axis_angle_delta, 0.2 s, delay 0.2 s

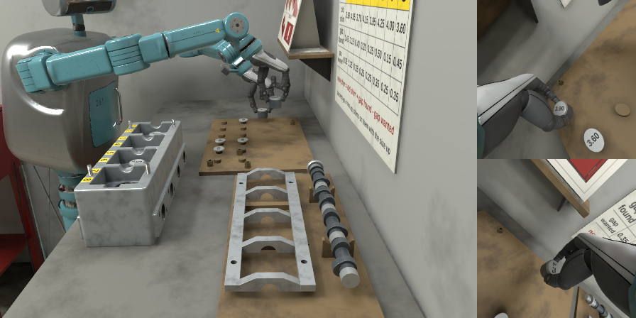R 752 -162 150, 2 0 -100, 99 13 2, 17, tips 15 25 124, 15 70 125, 7 44 63. L 698 50 58, 2 -1 -100, -100 4 -2, 18, tips 15 -24 124, 16 -69 125, 7 -45 63. Base. Camera 819 -1305 430, -14 92 -38, 99 14 -4

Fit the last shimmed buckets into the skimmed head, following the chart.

right position: -7.2 -6.5 1.1; rotation: 0.37 0.92 -0.15 0.3; gripper: 0.2; thumb: 0.1 1.2 -0.2; index: 0.1 -1.2 -0.3; middle: 0.0 0.0 0.0
left position: -0.1 -0.1 0.3; gripper: 0.3; thumb: 0.1 -1.2 -0.3; index: 0.2 1.2 -0.3; middle: 0.0 0.0 0.0
base: 0.0 0.0 0.0
